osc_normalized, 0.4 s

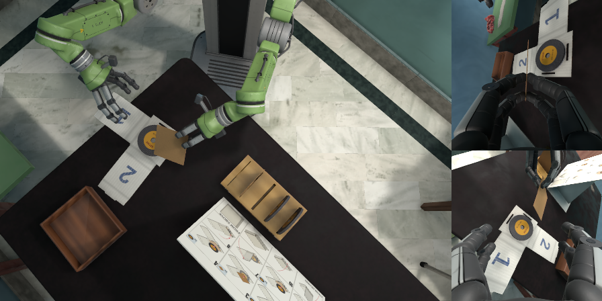R 537 -233 1024, 36 61 -71, 86 8 50, 116, tips 19 -66 146, 18 66 147, -18 66 147, -18 -66 146. L 607 -46 981, 42 -72 -55, -61 21 -76, 0, tips 18 5 146, 18 -7 146, -18 -7 146, -18 5 146. Base. Camera 810 119 1951, -19 -3 -98, -18 98 1

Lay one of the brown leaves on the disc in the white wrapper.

[0.000, 0.000, 0.000, 0.000, 0.000, 0.000, -0.85, 0.000, 0.000, 0.000, 0.000, 0.000, 0.000, 0.000, 0.000, 0.000, 0.000, 0.000, 0.000, -0.046, -0.285, -0.042, 0.150, -0.257, -0.347, 1.00, 0.000, 0.000, 0.000, 0.000, 0.000, 0.000, 0.000, 0.000, 0.000, 0.000, 0.000, 0.000, 0.000, 0.000, 0.000]
